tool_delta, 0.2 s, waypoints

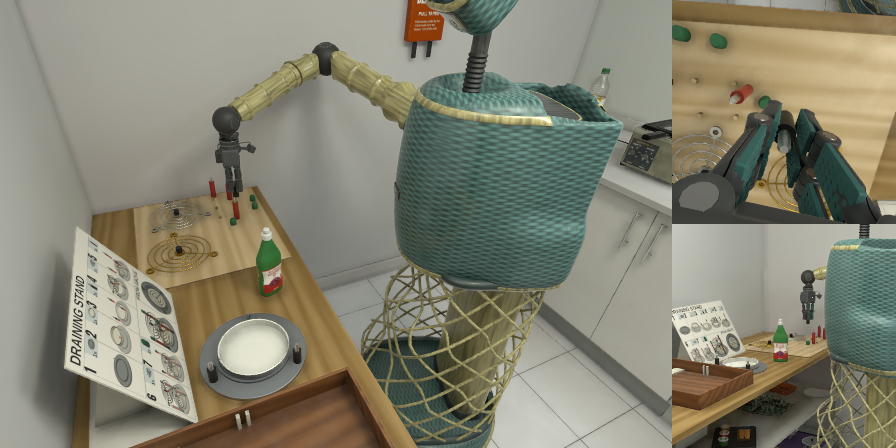R -336 659 1245, 0 100 1, 20 1 -98, 17. Base. Camera 845, 1 55 84, 100 -2 0

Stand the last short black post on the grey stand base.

R496540497499501482483 B500500500
